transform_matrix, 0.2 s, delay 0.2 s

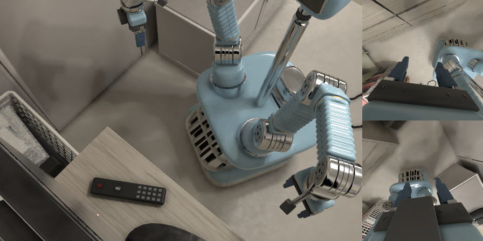R 425 -198 840, 2 1 -100, 3 -100 -1, 64. L 199 453 847, 3 -1 -100, -2 -100 1, 70. Camera 550 504 1710, -16 -38 -91, -94 35 1
right matrix: 0.999 0.030 0.017 0.425 0.030 -1.000 0.006 -0.198 0.017 -0.005 -1.000 0.840; gripper: 0.064
left matrix: 0.999 -0.016 0.033 0.199 -0.016 -1.000 -0.008 0.453 0.033 0.008 -0.999 0.847; gripper: 0.070

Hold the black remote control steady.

right matrix: 0.955 0.257 0.146 0.432 0.242 -0.964 0.113 -0.162 0.170 -0.073 -0.983 0.850; gripper: 0.000
left matrix: 0.966 -0.129 0.224 0.281 -0.116 -0.991 -0.070 0.413 0.231 0.042 -0.972 0.884
